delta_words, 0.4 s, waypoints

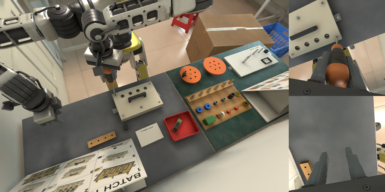R -308 539 191, 0 100 0, -40 0 91, 32. L -113 447 329, 0 100 0, -98 0 20, 29. Base. Camera 1451, 4 88 48, 100 -5 0

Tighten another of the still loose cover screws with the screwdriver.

R right 0 L right 1 down 3 near 1 cw 56 close 27
